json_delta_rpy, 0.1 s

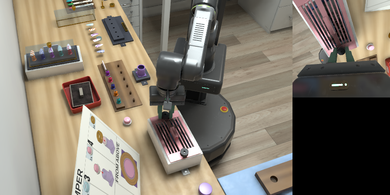R 551 -67 83, 0 0 -100, 27 -96 0, 25. Camera 1238 26 932, -65 -15 -74, -24 97 1

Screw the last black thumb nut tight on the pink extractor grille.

{"arm": {"rotation": {"roll": 0.0, "pitch": 0.0, "yaw": -1.2}, "grip": 0.36}}
